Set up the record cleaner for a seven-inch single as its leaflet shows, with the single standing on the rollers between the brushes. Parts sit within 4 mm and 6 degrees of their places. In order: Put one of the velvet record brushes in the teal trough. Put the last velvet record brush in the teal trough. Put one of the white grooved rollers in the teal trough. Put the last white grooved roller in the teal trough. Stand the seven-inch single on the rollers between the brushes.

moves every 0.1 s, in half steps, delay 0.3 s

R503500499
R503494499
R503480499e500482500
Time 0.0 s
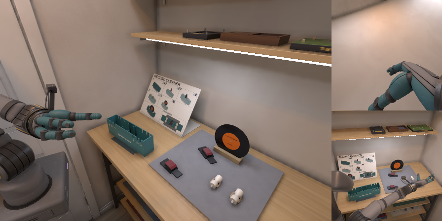C530 R466547313600495497495464407081t513490603i518589604m503590605e347550360

R502462501e500464500
R502450501e500448500
R503450499e500444500
R503460499e501454498
hold
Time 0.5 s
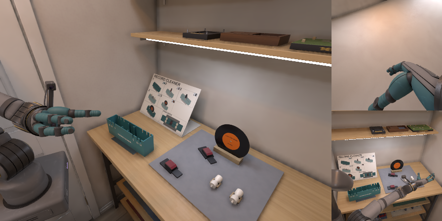C530 R466544313600495497496464407081t513490603i518589604m503590605e347548360

hold
hold
hold
B501499501
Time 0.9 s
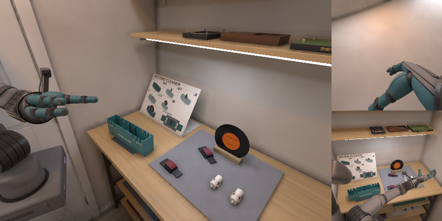C530 R466537313600494497495464407081t513490603i518589604m503590605e347540360

B505494503
B511486508
B519477514
B526469519
B533462523
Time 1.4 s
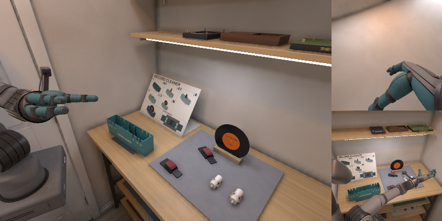C530 R466537314600494498496464407081t513490603i518589604m503590605e348540360

B538456527
B542451530
B545448532
B546446533
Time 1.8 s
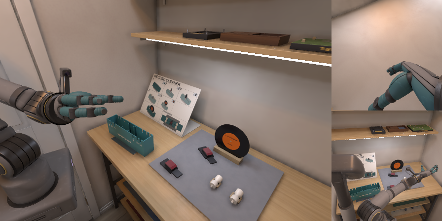C530 R482537313600494503500464407081t513490603i518589604m503590605e361539353

B546446533
B545447532
B543451530
B539455527
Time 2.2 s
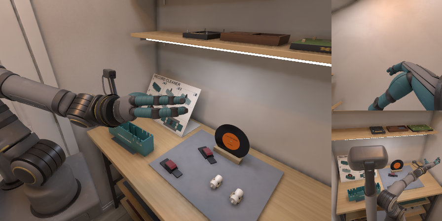C530 R510537313599495511509464407081t513490603i518589604m503590605e386539343

B533461524
B527468520
B520476514
B512485509
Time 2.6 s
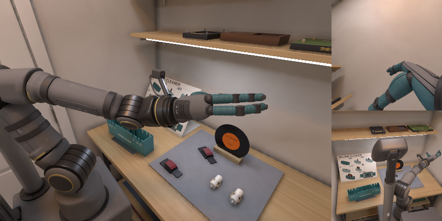C530 R538537316598495520517464408081t513490603i518589604m503590605e411539335

hold
hold
hold
hold
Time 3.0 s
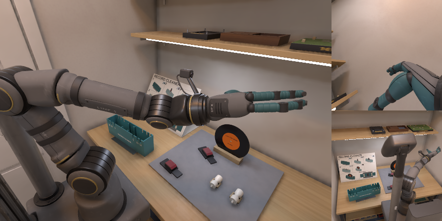C530 R552537319597495524521464409081t513490603i518589604m503590605e424539332

hold
hold
hold
Rm500499500
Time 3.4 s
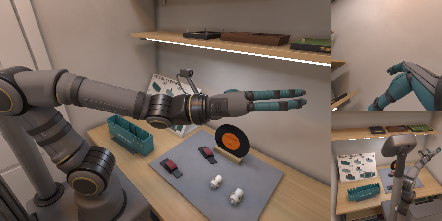C530 R551537319597494524521464409081t513490603i518589604m503590605e424540332

Ri498500500m500484499
Ri496500500m500463488
Ri496500500m501453468
Ri497500500m502465463
Rm501485474
hold
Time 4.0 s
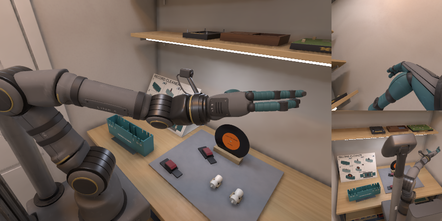C530 R551537319597494524521464409078t513490603i516589604m503571603e424540332

Rm500499495
Rm500500496
R507508513500498500500t500506501i500495501
R512522530500496503500t500511501i500489501
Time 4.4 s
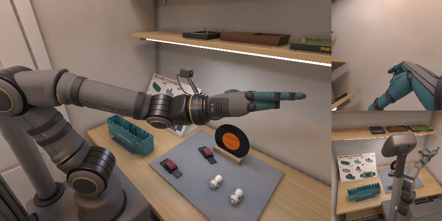C530 R551537319597494524521464409061t513490603i513589604m505537567e424540332

R525540553501488507500t500512501i500488501
R539556568501480510500t500506501i500496501
R552568577501470516500t500510501i500491501m500500499
R561578580501464518500t500502500i500497500
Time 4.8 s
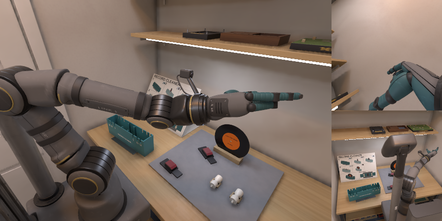C530 R552538321597495525522464409052t513495604i513583605m505537563e424539332

R565584582501458521500t500501499i500499499
R566588580498456521500t500500499i500499499
R566590580498456521500t500502500
R565590579495456521500t500510500i500489500
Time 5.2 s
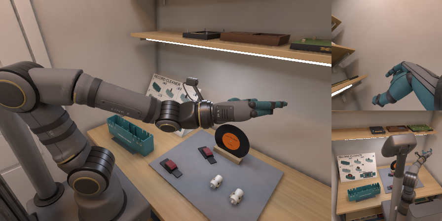C530 R559548333592502539537467413037t513506605i513573606m505537562e432536330

R559592579495456521500t500501500i499500500m500500501
R554592576492456521500i500502500
R547592574492456521500
R543594572491458519500i500502500
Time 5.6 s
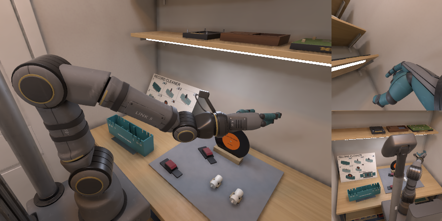C530 R569563347579512560561472425033t513508605i513570605m505537562e447533329

R534594572489458521500
R527596570488458519500
R517594569487456518500
R510596567487456518500
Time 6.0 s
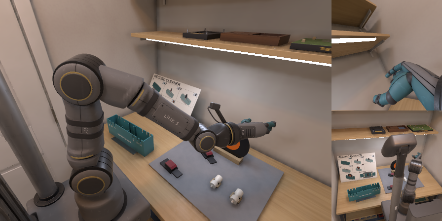C530 R577579360560523577580478444035t513507605i513572605m505537563e463534332

R500596568485456516500
R492596568484456515500
R482596566483458514500
R475596564483458514500
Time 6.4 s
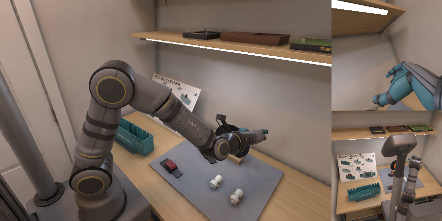C530 R580595372536534586593484467035t513506605i513572605m505537563e477538336

R467596564484458512500
R461596564483456511500
R453598561481456509500
R447598560480458508500
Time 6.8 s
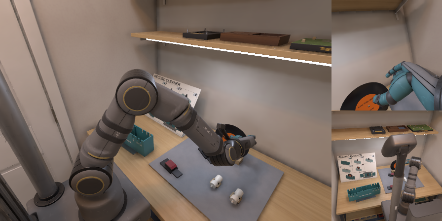C530 R577612384511545589599490493035t513506605i513572605m505537563e488544338

R446594556481464506500
R449586551487472504500
R458572540491482503500
R468558530
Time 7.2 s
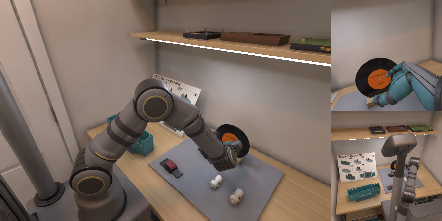C530 R569629394487554583598496518035t513506605i513572605m505537563e496550341

R481538518
R490520510
hold
hold
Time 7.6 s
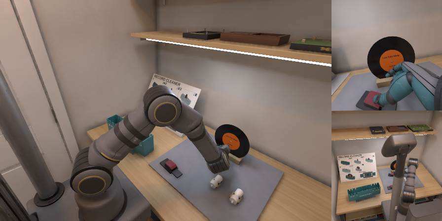C530 R561642401475558577595500531035t513506605i513572605m505537563e501556345

hold
R496514504
R491530505
R488542508500498500500
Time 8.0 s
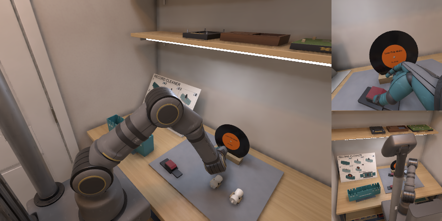C530 R559645403475559577595500531035t513506605i513572605m505537563e501557346

R490542507
R494534505
R497528506
hold
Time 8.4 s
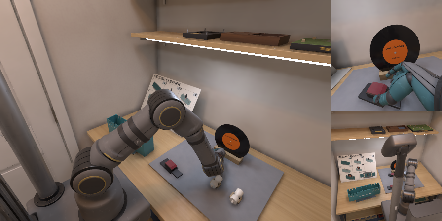C530 R558649404475559577595500532035t513506605i513572605m505537563e503559347

R500508503
hold
hold
hold
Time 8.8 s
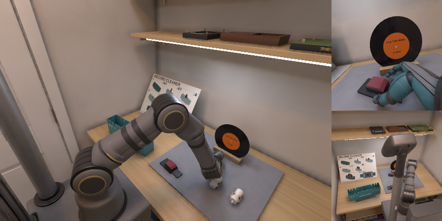C530 R557654404474559577595500532035t513506605i513572605m505537563e505562348

Rt500505500i500495500
hold
Ri500495500
Rt500504500i500495500
Rt500504500i500495500
Rt500504500i500495500
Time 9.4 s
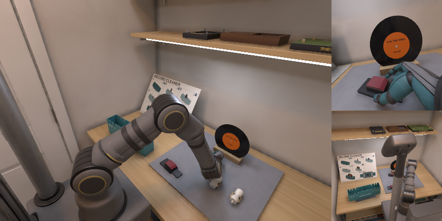C530 R557654405474559577595500532030t513510605i513568605m505537563e505563348

Rt500504500i500495500
Rt500504500i500495500
Rt500504500i500495500
Rt500501500i500499500
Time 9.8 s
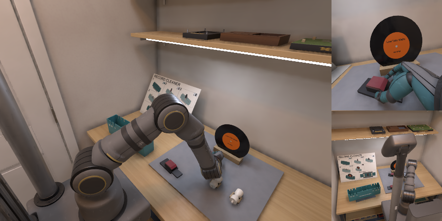C530 R557654404474559577595500532023t513514605i513563605m505537563e505563348

Rt500504499i501495499m500500499
Rt500509498i501491498m500500497
Rt500511498i501489497
Rm500500497
Rt501511498i501489497m500500497
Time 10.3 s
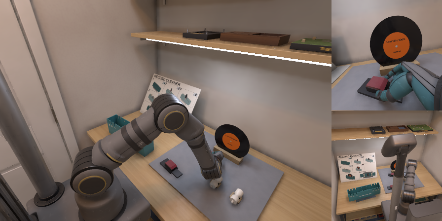C530 R557654404474559577595500532019t513516605i513560606m505537562e505563348

hold
Ri501489498m500500497
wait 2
R500484500m500500498
R500468500
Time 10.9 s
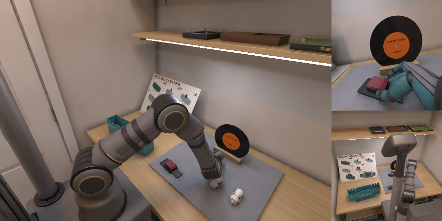C530 R557654404474559577595500532018t513517604i513559605m505537557e505563348

R494444503496494498500
R487430507492488497500m500501498
R477422510483478494500
R467424514479470492500
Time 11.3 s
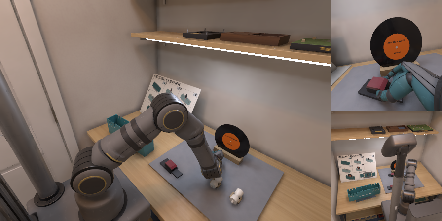C530 R557652404474559577595500532018t513517604i512559605m505537555e504561347

R458430520475464488500
R454436521475462488500
R448442524475460485500
R445446524477460484500
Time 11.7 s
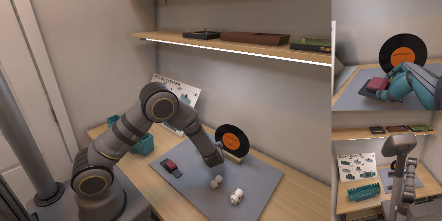C530 R554640406469565569591500541019t513517604i512559605m505538553e497552347

R441450525477458481500
R438452525478458479500
R437454526478460479500
R437456526480460478500
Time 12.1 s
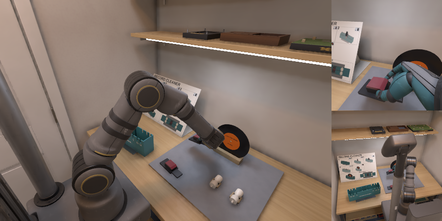C530 R545631409461577551580500560019t513517604i512559605m505538553e488546347

R435458527482460478500
R434460526484460477500
R431462526485460475500
R430464527487460474500
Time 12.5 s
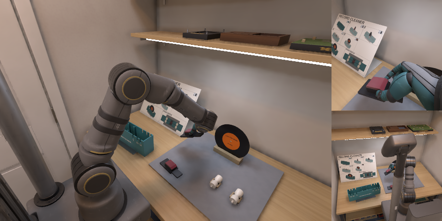C530 R535624413462587531564500577019t513517604i512559605m505538553e480541347

R428468526487460474500
R428468526488460473500
R428470526490460471500
R427470527493460471500
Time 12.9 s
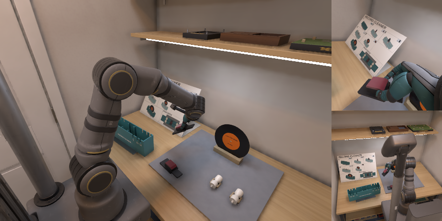C530 R523617417470594515544500590019t513517604i512559605m505538553e472537346

R425474526495460472500
R425474526495460472500
R425476526498460472500
R425478526498458472500
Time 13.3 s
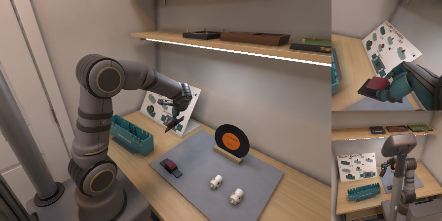C530 R512613421484599504522500597019t513517604i512559605m505538553e465535343

R424480524501460472500
R426482523502460470500
R423484523505460470500
R426484523507460472500
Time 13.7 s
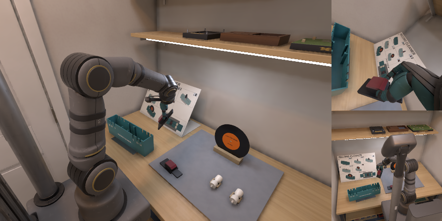C530 R499609425500600500499500600019t513517604i512559605m505538553e459534340

R423488523508460473500
R424490521509460472500
R424492521511460474500
R424494521514460474500
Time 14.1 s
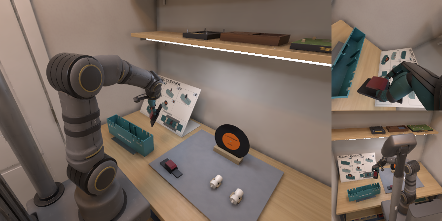C530 R487606429517598504476500597019t513517604i512559605m505538553e455533337

R424498521515460475500
R427504521516460477500
R427510521516460477500
R427518521518462478500
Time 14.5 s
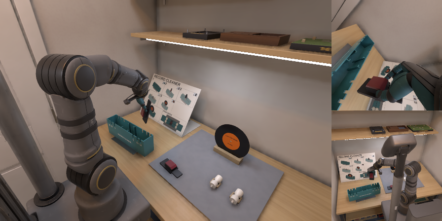C530 R474604433530594515454500589019t513517604i512559605m505538553e452533334

R427530521518466481500
R433542519516470485500
R453548514510480490500
R474546508
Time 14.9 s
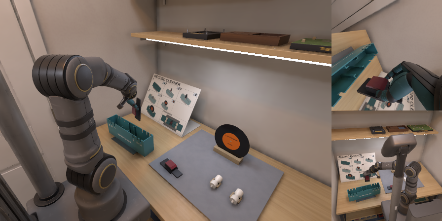C530 R462606438538587532435500576019t513517604i512559605m505538553e452533333

R491530503503496497500
hold
R501504499
hold
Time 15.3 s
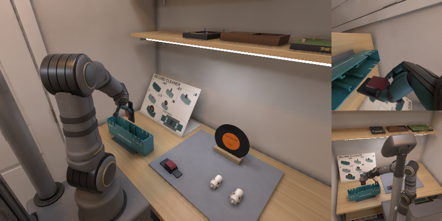C530 R453613441539582543426500567019t513517604i512559605m505538553e453533338

hold
hold
hold
hold
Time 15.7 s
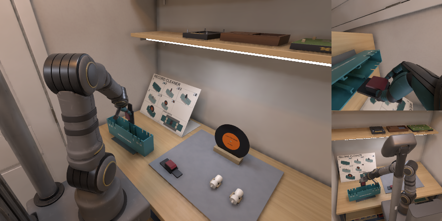C530 R452615441539581544425500566019t513517604i512559605m505538553e453533339

hold
R504498499
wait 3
R503498497501500499500
R502500496503498497500
R503500494504496496500
R503502494504496496500
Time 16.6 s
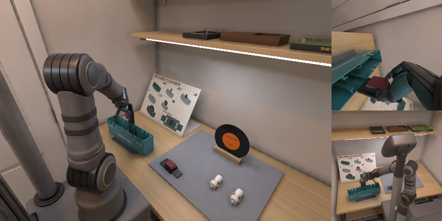C530 R453615441539581544425500566019t513517604i512559605m505538553e453533339

R503502494
R503506497501498499500
R501512499
R503518500
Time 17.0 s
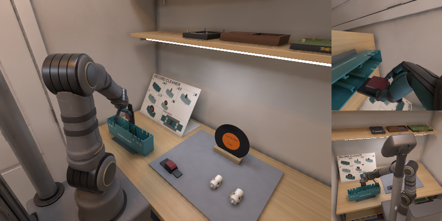C530 R453615440540579546424500565019t513517604i512559605m505538553e453533338

R501522499
R501522499
R501516499
R503508500
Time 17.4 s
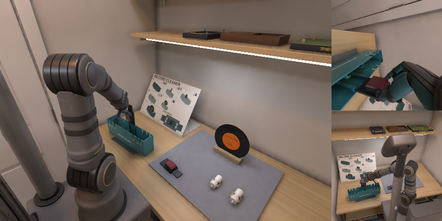C530 R453617440540579547424501564019t513517604i512559605m505538553e453533339

hold
Rt500511498
hold
hold
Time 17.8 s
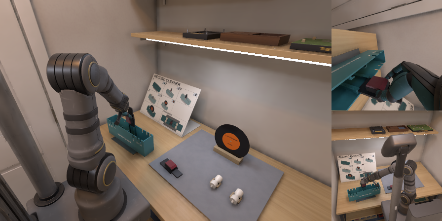C530 R453620440540579547423501564019t513517604i512559605m505538553e453533341

R501516499
R500532500
R500542500494500503500
R501538501488500508500
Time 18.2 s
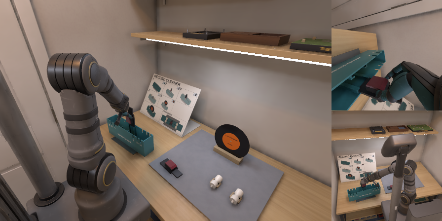C530 R453620440540579547424501564019t513517604i512559605m505538553e453533341

R503530500482500516500
R503526500475500523500
R504524502471500527500
R506526503468500527500
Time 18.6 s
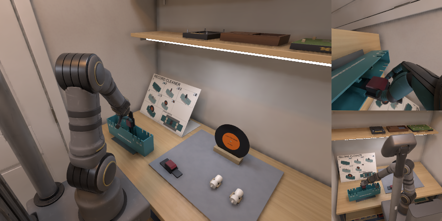C530 R453626440538581544423501564019t513517604i512559605m505538553e454534345

R507528502468500524500
R506530500471500522500
R506532500480500516500
R504534499488500511500
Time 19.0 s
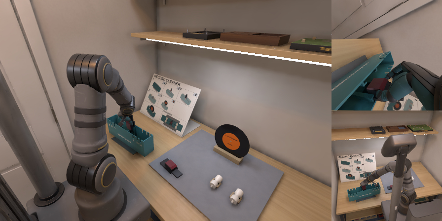C530 R453631440525592530423500564019t513517604i512559605m505538553e457536351

R504536499494500505500
R503532500
R503522500
hold
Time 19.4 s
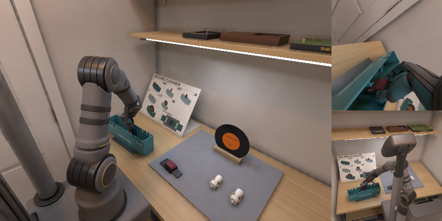C530 R453637440517597519423500564019t512517604i512559605m505538553e460539357

hold
hold
R501498499t500509498i501492498
R501496499t500503500i500497500
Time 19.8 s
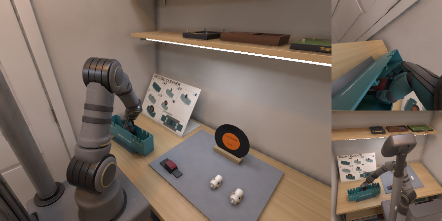C530 R453640440516597518423501564019t512517604i512559605m505538553e461540360

R501494499t500499500i500501500
R501490499t500498500i500501500
R501476499t500498500i500501500
R501460499t500498500i500502500
R501440499t500495500i500507500m500500501
R506426497t500491500i500511500m500499505
